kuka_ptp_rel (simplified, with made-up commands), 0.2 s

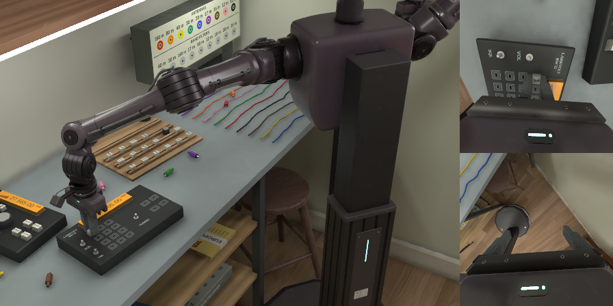R joints 16 135 -6 125 -72 43 123, 325 -396 328, 0 0 -100, 0 -100 0, 110. L joints 77 122 -113 66 -60 19 -19, 13 743 58, 0 1 -100, 84 54 1, 15. Torso joints 805. Base. Camera -1244 736 1038, 81 -25 -53, -31 -95 -3

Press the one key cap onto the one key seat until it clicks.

L: PTP_REL {A1 0.23, A2 -0.15, A3 -0.48, A4 -0.13, A5 0.31, A6 0.04, A7 0.10}
L: GRIP(0.1)
